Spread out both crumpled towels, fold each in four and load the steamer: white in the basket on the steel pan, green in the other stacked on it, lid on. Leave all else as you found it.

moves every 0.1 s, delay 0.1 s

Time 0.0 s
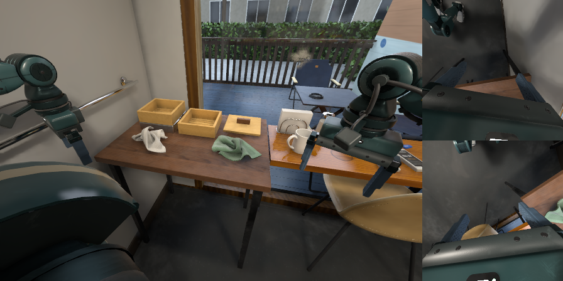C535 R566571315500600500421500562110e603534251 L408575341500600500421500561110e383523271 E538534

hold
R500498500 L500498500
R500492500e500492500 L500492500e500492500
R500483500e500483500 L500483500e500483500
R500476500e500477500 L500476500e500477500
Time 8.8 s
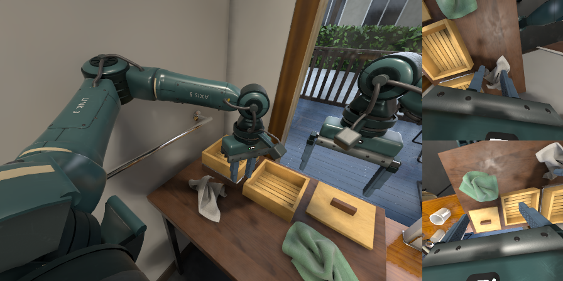C535 R566571315500600500421500562110e603534251 L520589333498600496407497464035e447526341 E538534

E456524
E425540
E407550
E411548
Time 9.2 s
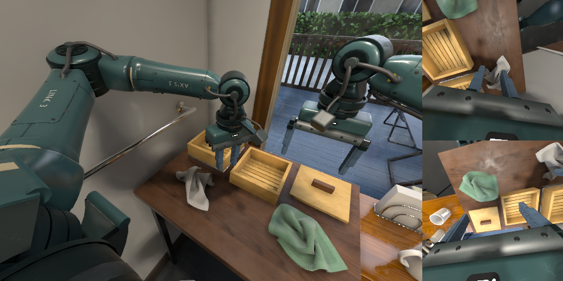C539 R553570324500600500414500550110e598533266 L506587335499600496413497451035e432524334 E530539

E436534
hold
hold
hold
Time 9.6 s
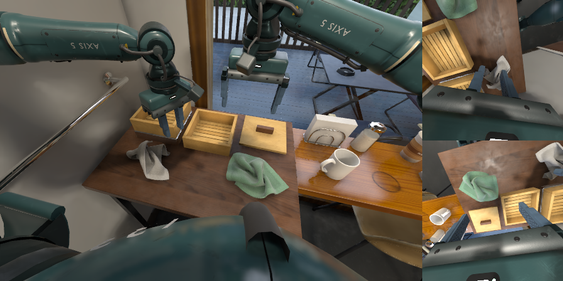C548 R521566337500600500402500521110e582529296 L472584334500600496432497427035e403520309 E512548

hold
hold
hold
R504506498500500500460e506499498 L505505498500500499492
R508514496500500500460e513498495 L511510495500499499500
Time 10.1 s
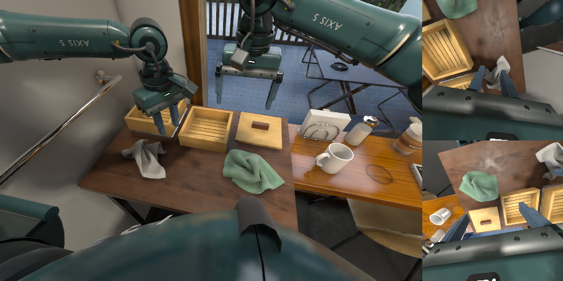C549 R520567337500600500402500520106e582529297 L471584333500600496433497426033e402520308 E511549

R517526492500501501460e523506492 L521519490500498498500
R523536489500502502460 L530526487500497496500
R527542486500502502460 L536531484501496495500
R529543486501502502460 L538532483501495494500
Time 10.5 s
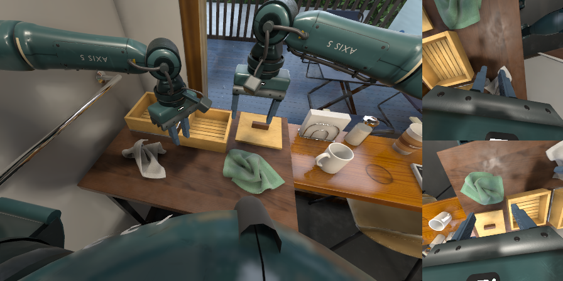C549 R528580333498600500402498522070e593534293 L483594328505600497436501423027e409524313 E511549

R529543485501502503464 L538531483501495493500
R530544485500502503500 L538530483501494492500
R530544485500503503500e530527475 L539528482502494491500e524514511
R530543485501503503500e528526473 L539525482502494491500
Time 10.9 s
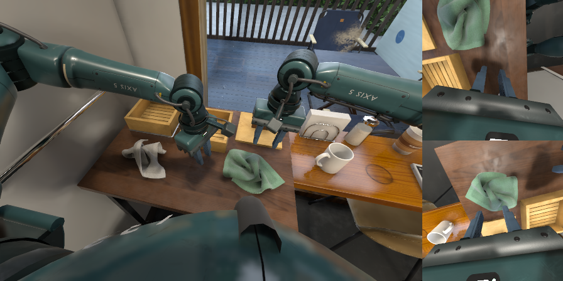C549 R541598327494600501403494525034e607545283 L499607321515599499443508418027e419531318 E511549

R529543485501503503500 L539523483502494492500
R529543486501502502500 L538523484501494493500
R525540488500501502500 L533525486501496495500
R521536490500501501500 L527526488501497496500
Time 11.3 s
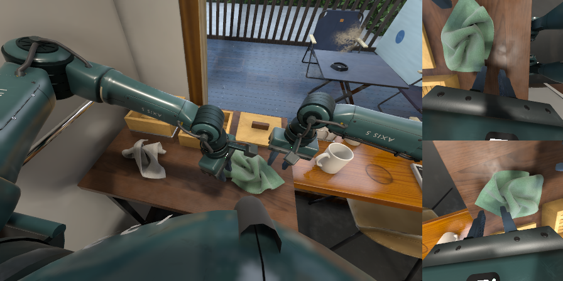C549 R553616322490600503405490528034e616553272 L514617315524597503451515414027e431538322 E511549

R517531492 L521527490
R514527493 L517526492
R509519495 L512521495500500499500
R505512498 L507514497
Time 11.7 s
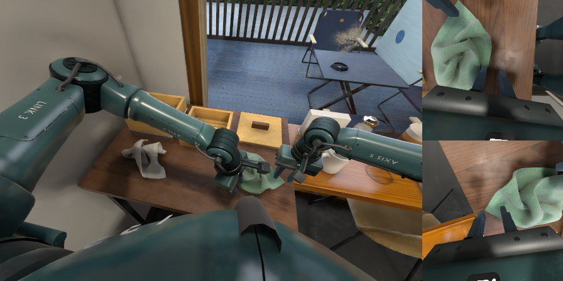C549 R559628319490599503405490529034e619557267 L522627311526596504452517414027e439546323 E511549

hold
R500502500 L500502500
hold
L500500500
R500500500 L501501501
R501505500 L503504505
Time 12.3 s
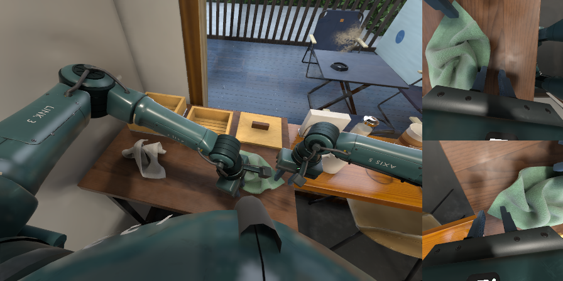C549 R559629319490599503405490529034e619558267 L522629311527596504452517414027e440548323 E511549

R502509501 L506508509
R502511502 L507509510
R502510502 L506507509
R501509501 L503506505
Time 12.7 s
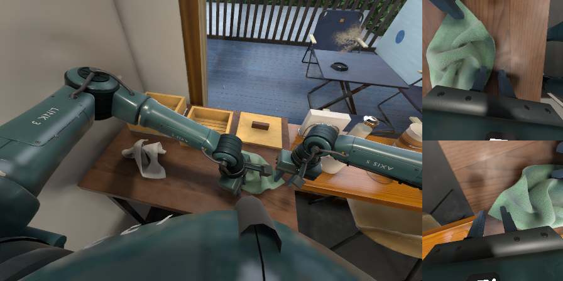C549 R560632319490599503405490529034e618559267 L524632314527596504452517414027e442549323 E511549

R500506500 L502506502
L501507501
R500505500500500501500 L501506501
R500504500 L500504500
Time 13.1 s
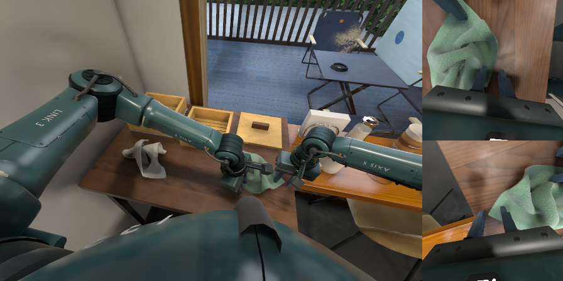C549 R560633320491600503405490529034e618560268 L525633316527596504452517414027e443550323 E511549

R500503500500500501488 L500503501501500500491
R498503501 L501503502
R494502502500500501482 L502502505501500500484
R493501502 L503501506
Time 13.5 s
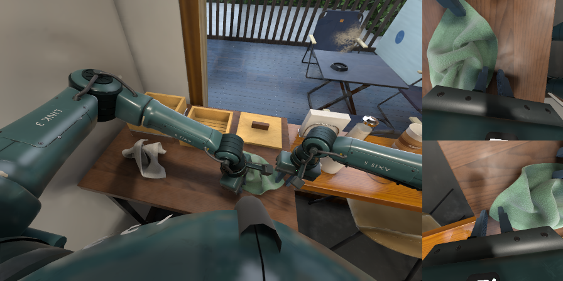C549 R560633320491600503405490529023e618560267 L525633316526596504452517414018e443550323 E511549

R494501502500500500493 L504501505500500499495
R495502502500500500495 L503501504
R496502501 L501501503
hold
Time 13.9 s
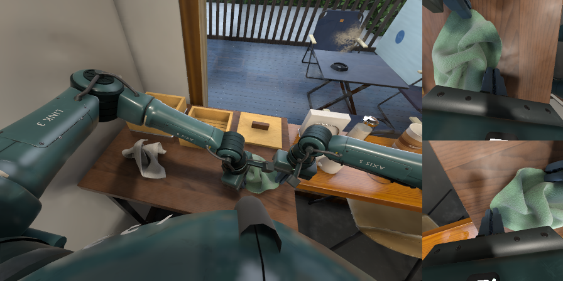C549 R557633321490599503405490529004e616560269 L526633318527596504452517414004e444550323 E511549

hold
L500501500500500500490
hold
hold
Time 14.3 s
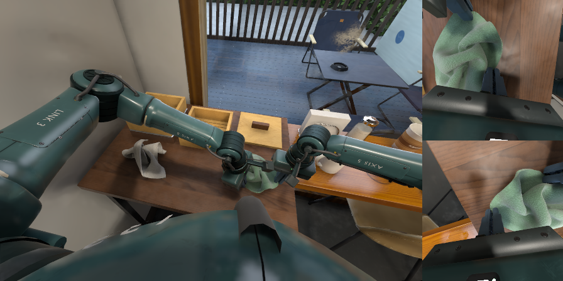C549 R557633321490599503405490529004e616560269 L526633318527596505452517414003e443550323 E511549

R501495499 L498495500
R502486498500501500500 L497486499
R503471496500502500500 L495471497499499501500
R504458493499504500500 L494458494
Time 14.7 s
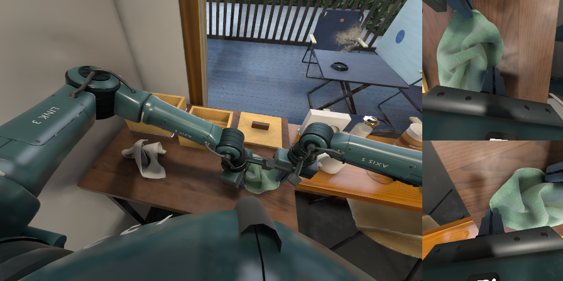C549 R557629320490599503405490530004e617559268 L525629317527596504452517414003e442548323 E511549

R505450490499506500500 L492450493
R504448487498509500500 L493449491499498501500
R503449484497515500500 L494450490498497501500
R503451482496522500500 L495451488497496502500e494470498
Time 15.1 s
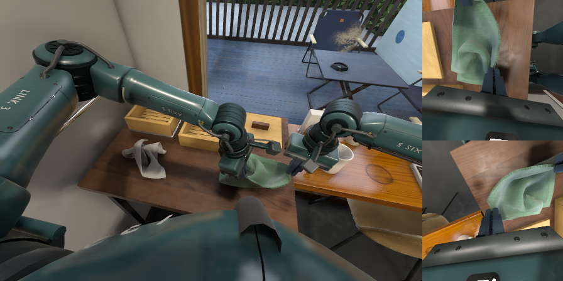C549 R559606314490600502410490543004e622549265 L523606314526597504455515412003e437535323 E511549

R502455480495528501500 L495455488496495502500e496471497
R500458480494531501500 L496459488496494502500
R499463480494532501500 L496464489496494502500
R498467480494532502500 L496467489496494502500
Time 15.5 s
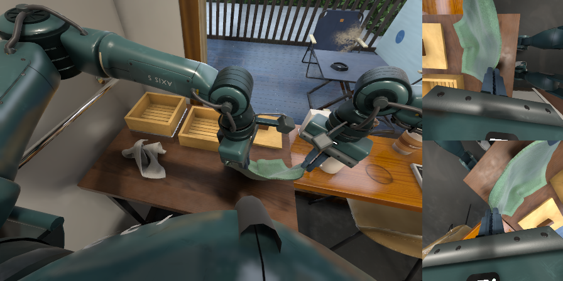C549 R559588306489599499436494577004e625542261 L521588309523597500462509408003e435524322 E511549

R498471480494532502500e506485491 L497470489496494501500
R497473480494532503500 L498473488496494501500
R496476481495532504500 L499477488495494502500
R496479482496532504500 L500479489495494502500
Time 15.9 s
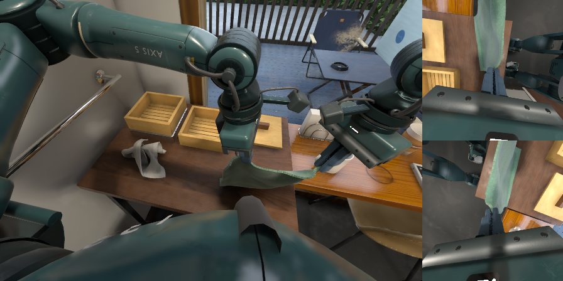C549 R558576298484599498477499597004e628537256 L520576304522598496469503405003e435518320 E511549

R496484484497531504500 L501484490496494501500
R496488486497529505500 L502488491497494501500
R496492490498522504500 L502493493497496501500
R498496494498514503500 L502496496498497500500
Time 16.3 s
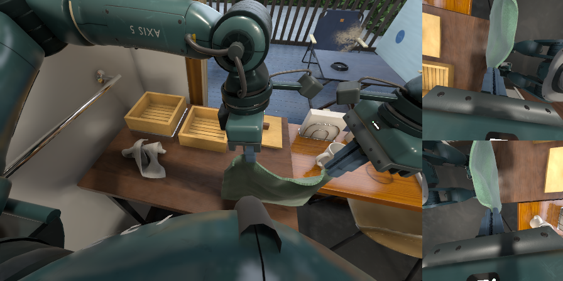C549 R557571292479598501514502599004e630535252 L520571300521598493476498403003e436516320 E511549

R499499497499507501500
hold
R500500500500500500500
hold
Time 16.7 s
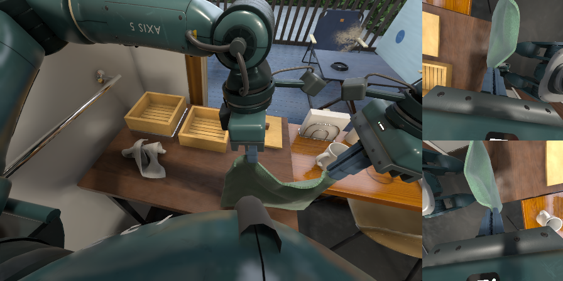C549 R557570291477597502523503597004e631535250 L521570299521597492478497402003e436515320 E511549

hold
hold
hold
hold
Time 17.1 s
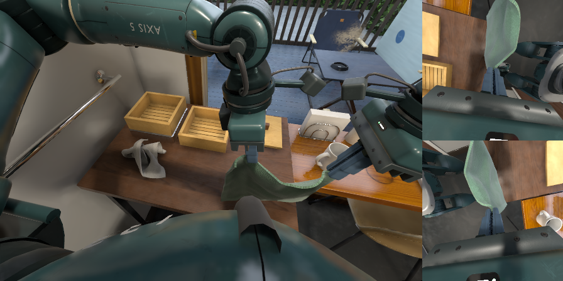C549 R557570291477597502523503597004e631535250 L521570299521597492478497402003e436516320 E511549

hold
hold
hold
hold
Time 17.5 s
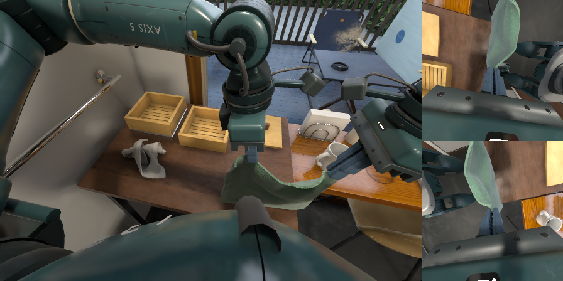C549 R557570291477597502522503597004e631535250 L521570300521597492478497402003e436516320 E511549

hold
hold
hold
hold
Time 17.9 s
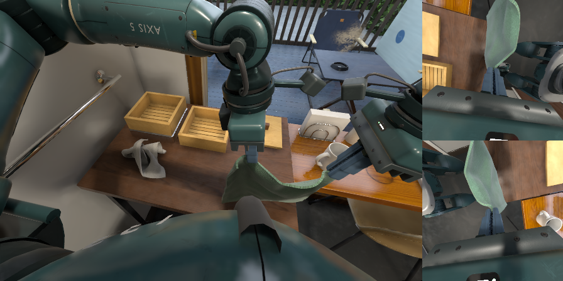C549 R557570291477597502522503597004e631535250 L521570300521597492478497402003e436516320 E511549

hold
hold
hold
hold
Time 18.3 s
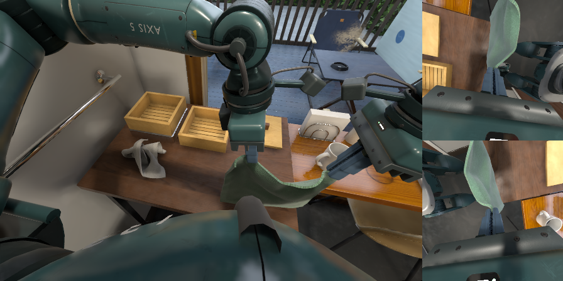C549 R557570291477597502522503597004e631535250 L521570300521597492478497402003e436516320 E511549

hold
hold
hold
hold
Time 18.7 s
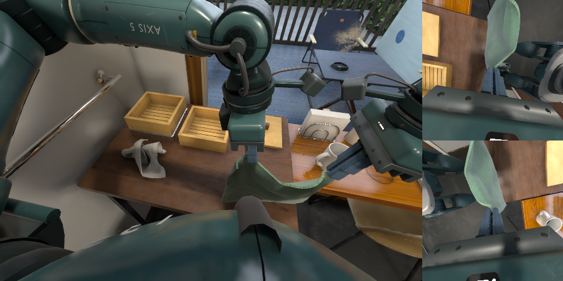C549 R557570291477597502522503597004e631535250 L521570300521597492478497402003e436516320 E511549

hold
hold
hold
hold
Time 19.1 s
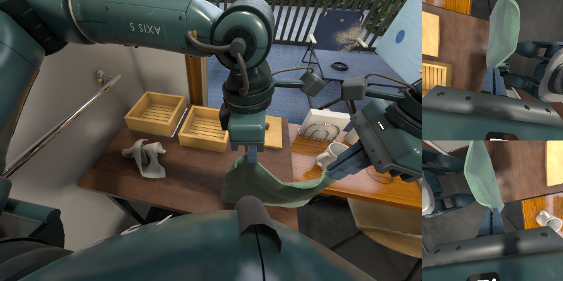C549 R557570291477597502522503597004e631535250 L521570300521597492478497402003e436516320 E511549

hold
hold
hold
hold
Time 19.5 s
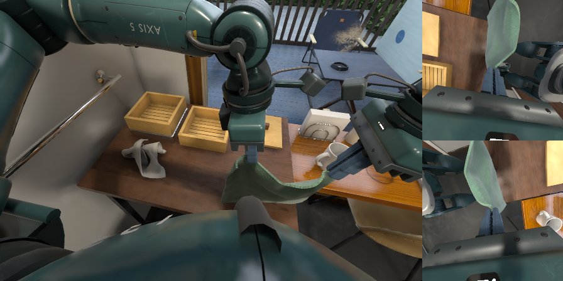C549 R557570291477597502522503597004e631535250 L521570300521597492478497402003e436516320 E511549

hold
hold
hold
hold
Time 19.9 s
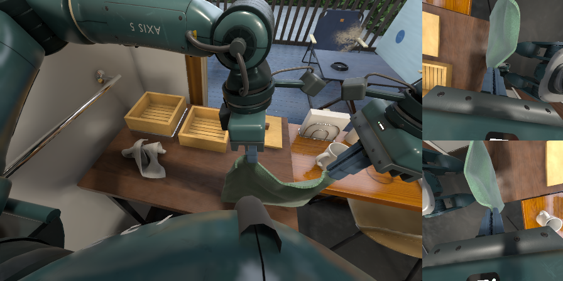C549 R557570291477597502522503597004e631535250 L521570300521597492478497402003e436516320 E511549

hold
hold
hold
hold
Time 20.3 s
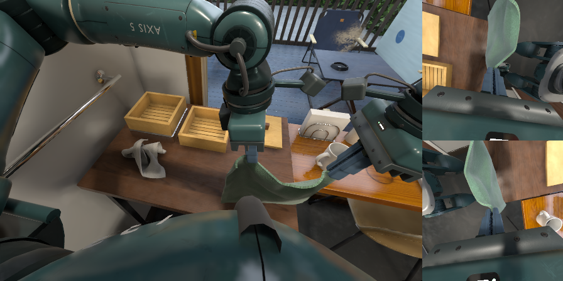C549 R557570291477597502522503597004e631535250 L521570300521597492478497402003e436516320 E511549

R499500495498500500500 L498500495498500501500
R498500489495500500500 L495500489495500502500
R497501479491500501500 L491500479491501504500
R496501470487499501500e500498498 L488501472487501506500
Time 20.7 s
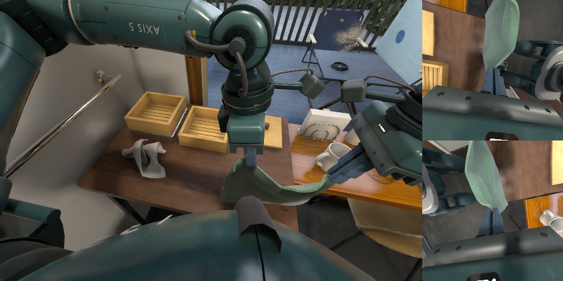C549 R556570286477597495522510597004e631535250 L519570295518597486478490403003e436516320 E511549

R495502465484499501500e500499499 L487501467485501507500
R494504464483499501500 L486502465484501507500
R495509465483499501500 L486506467485501506500
R496515469485499500500 L487513471486500506500e500513503
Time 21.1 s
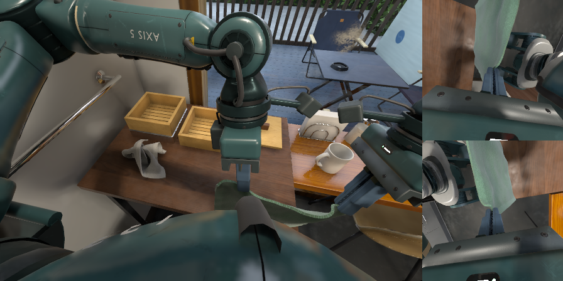C549 R554572274476594476521529593004e631535249 L514571283510594467478470407003e437519321 E511549

R498530482491499500500 L492528483491500504500
R499544495 L497543495497500501500
R502552506502500500500 L501551505502500499500
R503551513507500499500e500516496 L504551513507500498500
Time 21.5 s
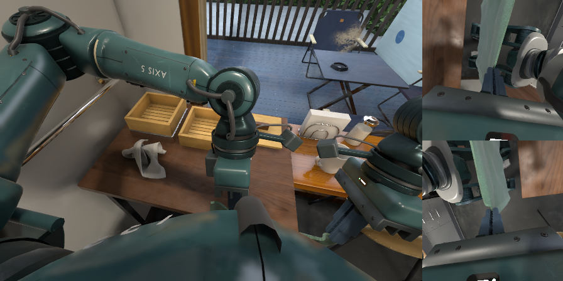C549 R553586268476591465520539590004e631541248 L511585277506591458480460411003e437527322 E511549

R506546524514500497500e499511498 L507546525514500497500
R508540535519500495500e500509500 L509540536519500495500
R510533543518500496500e497507505 L511533544517500495500
R511527547513500497500e496509509 L511528548513500497500
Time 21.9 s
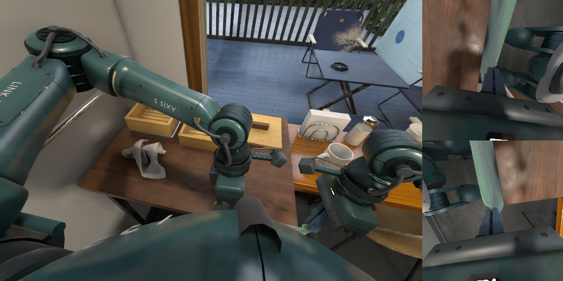C549 R556607281481597487521517596004e631547248 L515605291511597479478482404003e439533323 E511549

R512523549510500498500e494507513 L512525551510500498500
R511521550509501498500 L513523551509500498500
R511520551511501498500 L513522551510500497500
R512521551513500497500 L512522551513500497500
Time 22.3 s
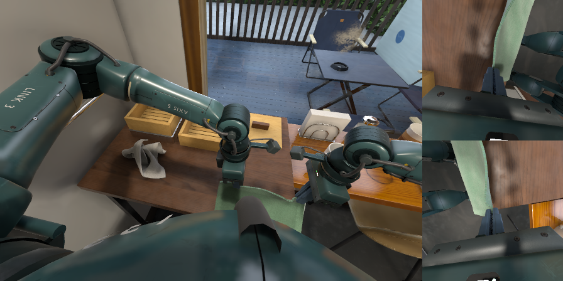C549 R561616302484599500522503597004e628551254 L520615312514599492478496403003e441538323 E511549

R512521551514500496500 L513522552515500496500
R512519551515500496500e496506508 L513521551515500496500e511506500
R511518547512500497500e492508512 L512520547512500497500
R510516542508500498500e491507514 L511518541508500498500
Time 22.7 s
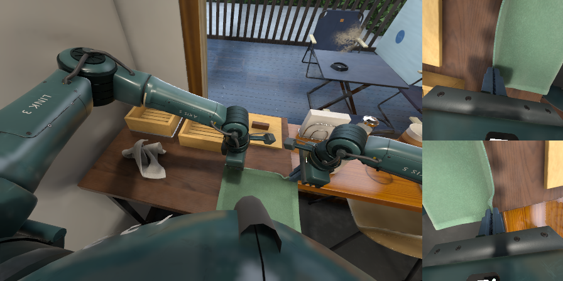C549 R565624320488598517522486597004e625554258 L524624331518598510477514404003e444541323 E511549

R508516537505500499500 L509517536505500498500
R507514533504500500500 L508514533504500498500
R506511526503500500500 L507511526
R504507519502500500527 L505508519502500500528
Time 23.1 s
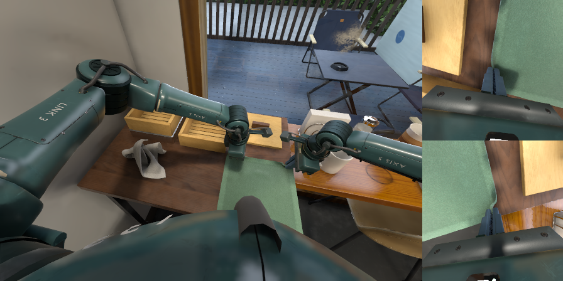C549 R569630336489597524521479595004e620558265 L527630347520597516478521405003e450547323 E511549

R502503511 L503504511
R501501504
hold
hold
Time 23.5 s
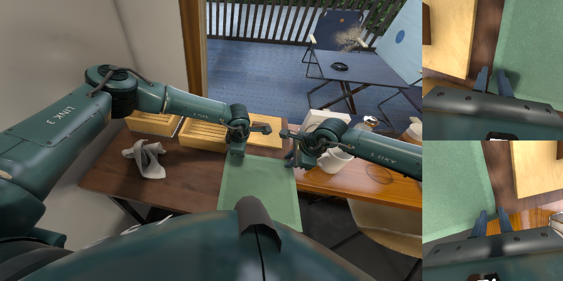C549 R569631339489596524521478595029e619558267 L528631349520597517478522405027e451548323 E511549

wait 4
R500501500
hold
hold
hold
R499495496500500500504 L499495496500500500504
R498488490 L496488491
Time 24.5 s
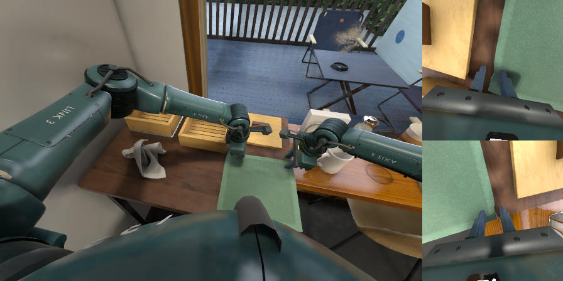C549 R569631339489596525521478595031e619558266 L528631349520596517478522405031e451547323 E511549

R496477480 L493478481499499500500
R493472471499500500500 L489472470
R491475461497500500500 L486474461498500500500
R489482455496500500500 L483482455497500501500e482483501
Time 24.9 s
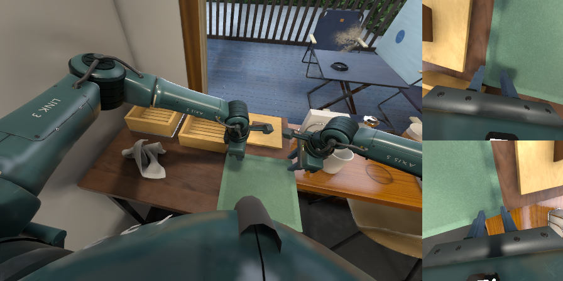C549 R567622329489596524521479595035e624554260 L525622340520597517478521405035e444540323 E511549

R488490451496499501500 L483490451496499501500
R488495450496499501500 L482496449495499501500
R489502449495499501500 L482502449495499501500e492499499
R489507450495499501500 L482506450496499501500e494502500
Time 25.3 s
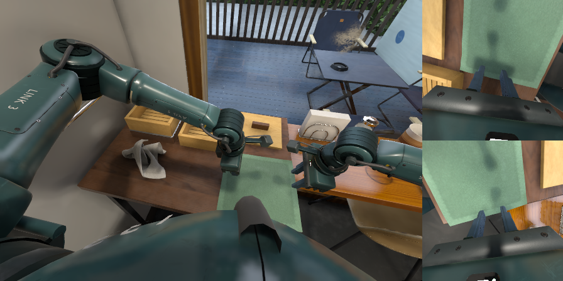C549 R563618309488597519521484596035e628553252 L518618319519598512479516403035e438537323 E511549

R490512453496500501500 L484511454497499501500
R490515458497500500500 L485515458497499501500
R492518466 L488518466
R494520475 L492520474498500500500
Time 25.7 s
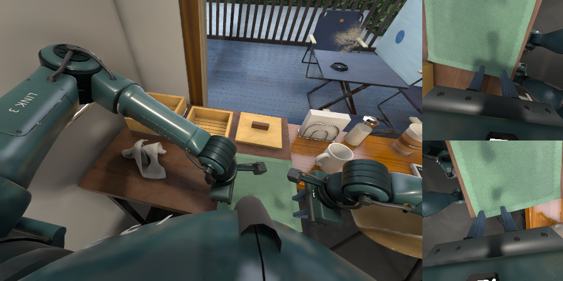C549 R559622292487598515520488597035e630554246 L512622303518598508481512403035e438540323 E511549

R496517484 L495517483
R498512491 L497512491e503506500
R499506497e500499502 L499506496
Re501497502 L500502499
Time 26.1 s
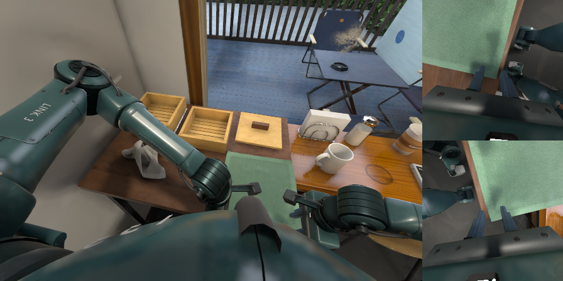C549 R557629284488598514520489597035e630557244 L509629295518598507481510402035e439546323 E511549

hold
R500500500
R500501500 L500501500
R502504500 L500504499
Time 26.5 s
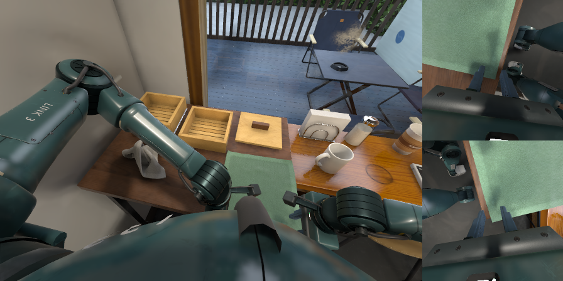C549 R557630284488598514520489597035e630557245 L509630294518598507481510402035e439546323 E511549

R503508500 L499508498
R502510500 L499510498
R500510500 L500510499
R500507500 L501507500
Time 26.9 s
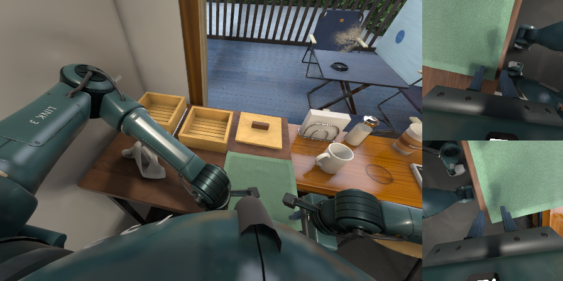C549 R558633284488598514520489597035e630557244 L509633294518598507480510402035e440548323 E511549

R500505500 L501504500
R500504500
R500503500500500501489 L500503501500500500489
R501502503 L501502503
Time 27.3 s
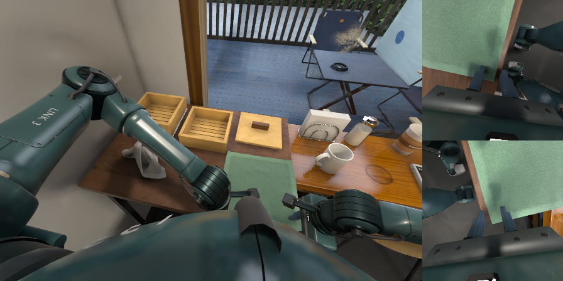C549 R558633284488598514520489597034e630558244 L509633294517598507480510402034e440549323 E511549

R502502506500500500478 L501502506500500500479
R503501511 L502502508500500500500
R502501508501500500492 L501502507500500500492
R501501506501500500494 L501501506500500500494
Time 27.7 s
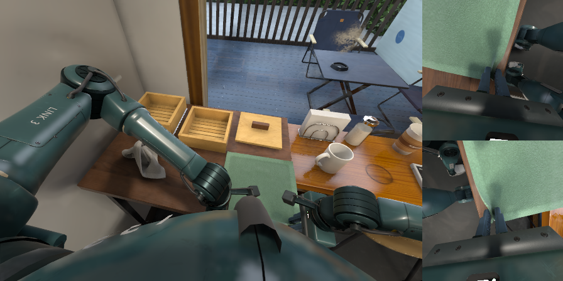C549 R559633286487598513520489597007e630558245 L510633296518598507480511403006e440548323 E511549

R501501505500500500500 L500502505
L500502505
hold
hold
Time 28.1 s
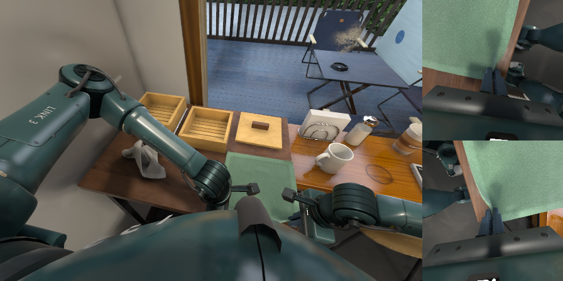C549 R559633288487598513520489597004e629558246 L510633297518598507480510403005e439548323 E511549

L500502501500499500490
hold
hold
R501496504 L500496504
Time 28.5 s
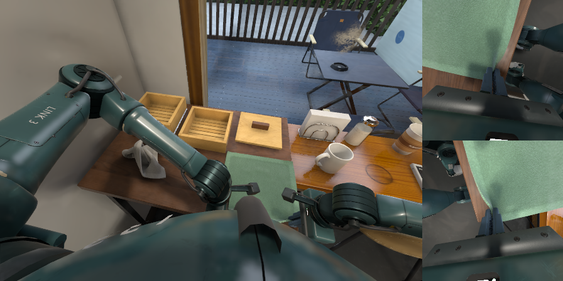C549 R559633288487598513520489597004e629558246 L510633297518598507481510402004e439548323 E511549

R502488509 L501488509501500500500
R504476518501500500500 L503476518
R506467524 L505466524501500501500
R507462530501499500500 L506461530501500501500
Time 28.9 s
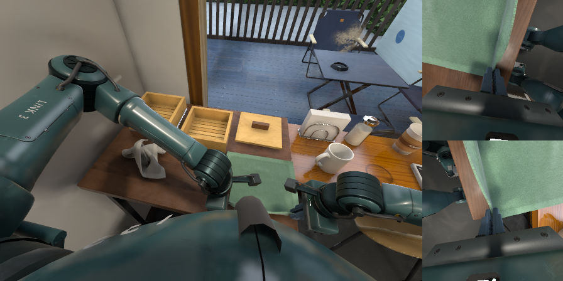C549 R560624294487598514520489597004e630554247 L511624304518598508481511403004e437541323 E511549

R507463534501499500500 L507462534501500500500
R508469539502500500500 L508469539502500500500
R509479543 L509479543502500500500e500485499
R509498545502500499500 L510498545502500500500e505496500
